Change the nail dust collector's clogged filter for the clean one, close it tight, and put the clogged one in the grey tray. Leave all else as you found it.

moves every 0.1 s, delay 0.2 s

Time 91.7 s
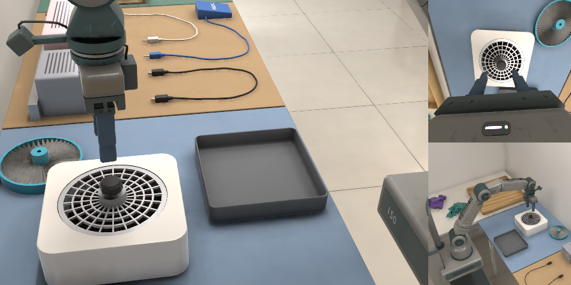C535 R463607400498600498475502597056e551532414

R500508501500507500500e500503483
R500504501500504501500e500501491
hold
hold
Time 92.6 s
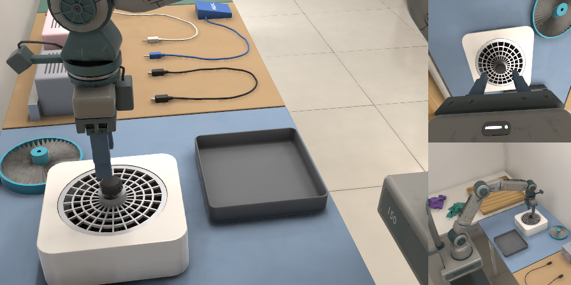C535 R462613400500600500488500599056e549535401

R503518501500521500500e496523448
R502518501500517501500e496522457
R501517501500510501500e496516474
R500515502
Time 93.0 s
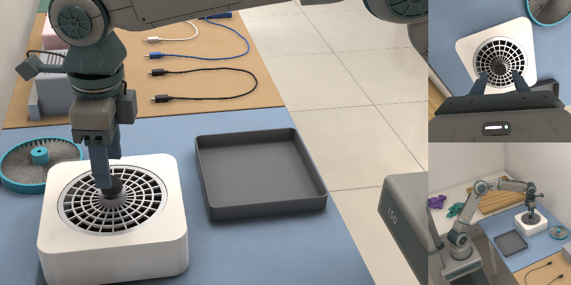C535 R463619401501600499510500599056e547541385

R499514502500502500500
R500508500
hold
hold
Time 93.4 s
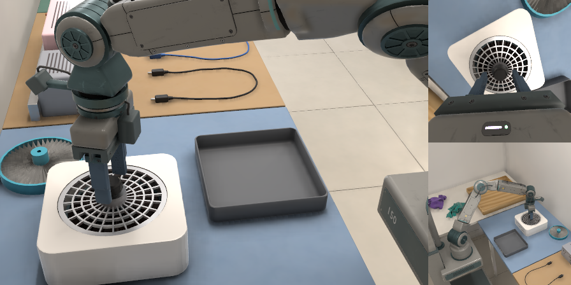C535 R463625401500600499520501598056e546546378

R500500500
hold
R500500501500500500460
R500500501500500500460
R500500500500500500460
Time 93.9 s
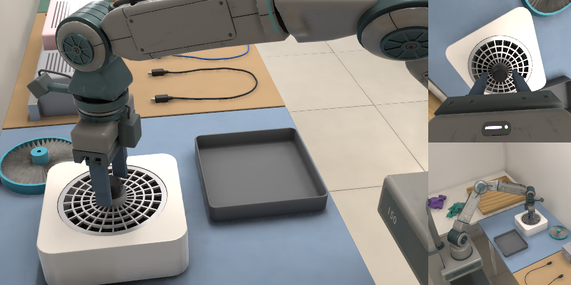C535 R463626401500600500520500598056e546546378

R500500499500500500490
R500500499500494500490
R500500500501479500490
R500500500501462500500
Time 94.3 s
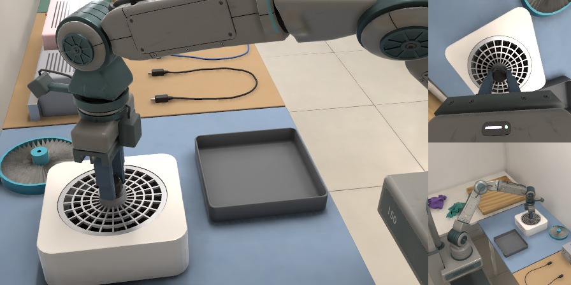C535 R463626401500600500520500598029e546546378

R500500500501448500500
R499500499501440500500
R499500499501436500500
R500500499501436500500
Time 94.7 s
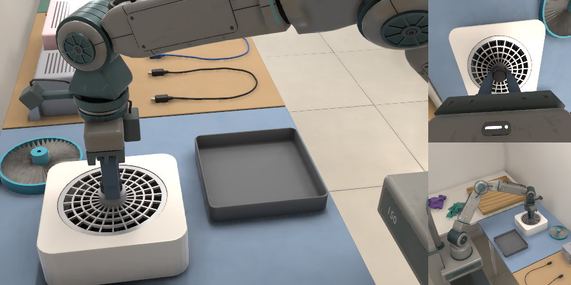C535 R463626401500600499476501597029e546544382

R500500499501436501500
R500500498501436501500
R500500498501435500500
R501500498501435500500
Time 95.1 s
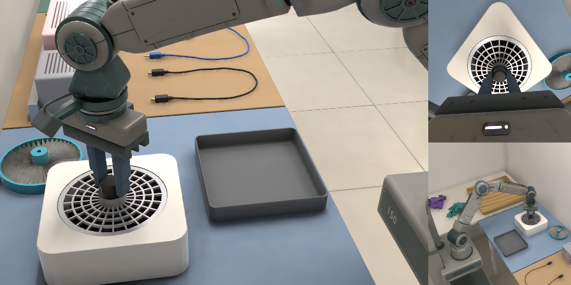C535 R463626402501600500410501543029e546541389

R501500498500435500500
R502500498500436500500
R502500498501436500500
R502500498501436499500
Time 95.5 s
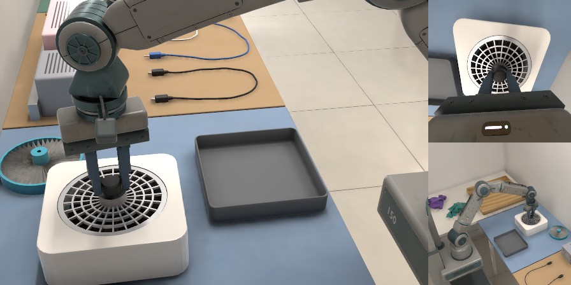C535 R463626401500600500410500457029e546538396

R503500499501435499500
R503500499501435499500
R503500500502436499500
R503500500502436499500
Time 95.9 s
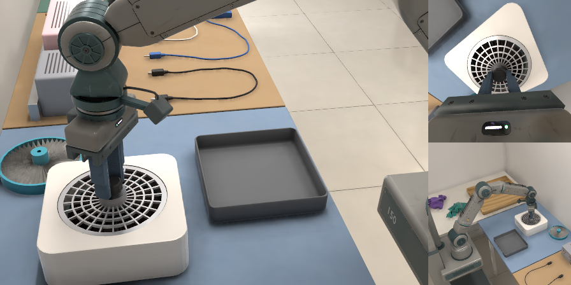C535 R462626401499600499477499403029e546537403

R503500500502436500500
R503500501502436500500e500499510
R503500501502436500500
R502500501502436500500
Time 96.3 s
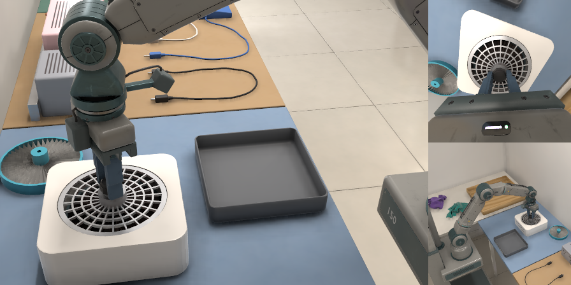C535 R462625401500600499561499421029e546537409

R502500501502436501500
R501500502502436501500
R501500502502435501500
R501500502502435500500
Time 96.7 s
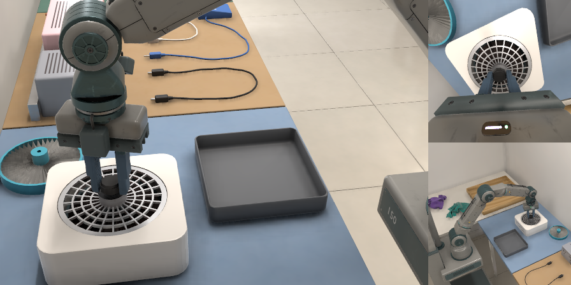C535 R463625400501600499600499497029e545537414

R500500502502436500500
R500500502501436500500
R500500501501436500500
R499500501501445500500
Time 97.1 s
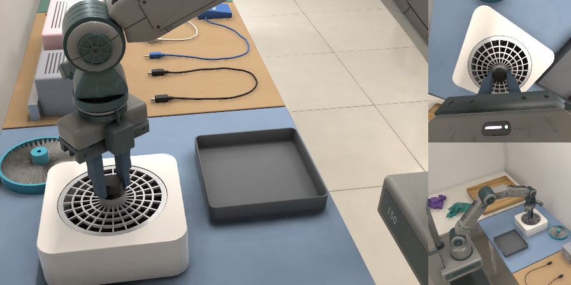C535 R463625401500600499565500576029e544538420

R499500501501468500500
hold
hold
R499500501501500501515
